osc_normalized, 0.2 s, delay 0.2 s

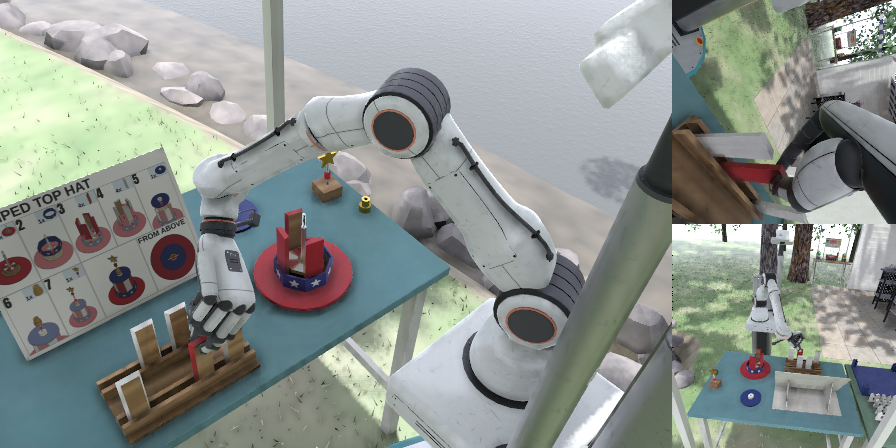R 469 371 943, 3 62 -79, -100 4 0, 0, tips 21 52 176, 23 79 178, 9 62 96, -14 57 85, -30 58 77. Base. Camera -168 661 1857, 53 -51 -68, -66 -75 4

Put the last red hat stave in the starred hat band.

[0.010, 0.005, 0.149, 0.017, -0.018, -0.015, 1.00, 0.000, 0.000, 0.000, 0.000, 0.000, 0.000, 0.000, 0.002, -0.014, 0.002, 0.005, -0.009, -0.004, 0.006, -0.018, 0.000, 0.000, 0.000]
